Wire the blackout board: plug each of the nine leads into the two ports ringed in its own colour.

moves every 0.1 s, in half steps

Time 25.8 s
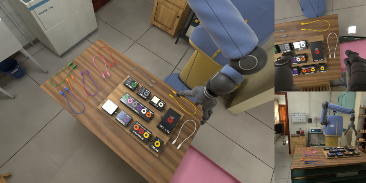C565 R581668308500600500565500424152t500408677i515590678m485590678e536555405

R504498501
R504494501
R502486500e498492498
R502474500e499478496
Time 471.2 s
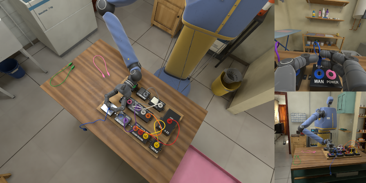C565 R473707316440520422421499561003t500484659i515507660m485512661e461650467

hold
hold
hold
hold
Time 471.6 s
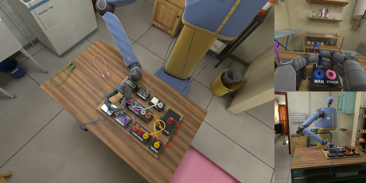C565 R473707316440520422421498561003t500484659i515507660m485512661e461650467

hold
hold
hold
hold
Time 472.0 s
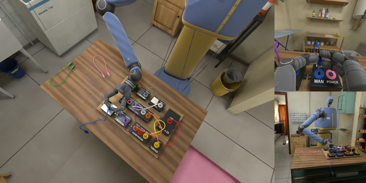C565 R473707316440520422421498561003t500484659i515507660m485512661e461650467

hold
hold
hold
hold
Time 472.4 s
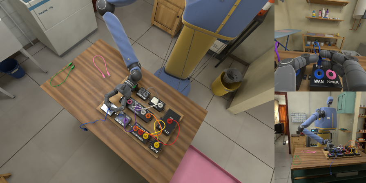C565 R472707316440520422421498561003t500484659i515507660m485512661e461650467

hold
hold
hold
hold
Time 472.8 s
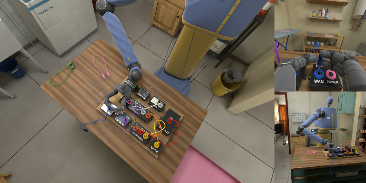C565 R473707316440520422421498561003t500484659i515507660m485512661e461650467

hold
hold
hold
hold
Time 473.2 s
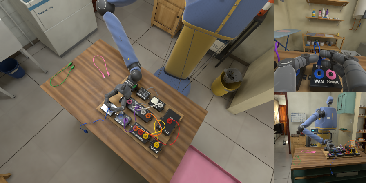C565 R473707316440520422421498561003t500484659i515507660m485512661e461650467

hold
hold
hold
hold
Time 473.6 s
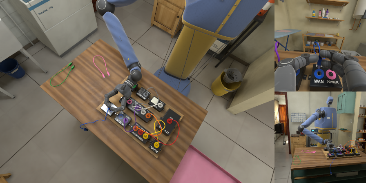C565 R473707316440520422421498561003t500484659i515507660m485512661e461650467

hold
hold
hold
hold
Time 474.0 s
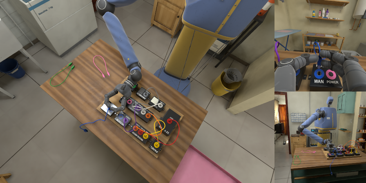C565 R473707316440520422421498561003t500484659i515507660m485512661e461650467

hold
hold
hold
hold
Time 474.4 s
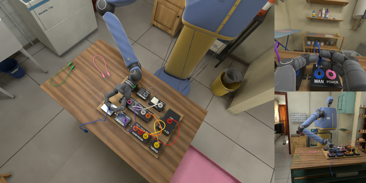C565 R473707316440520422421498561003t500484659i515507660m485512661e461650467

hold
hold
hold
hold
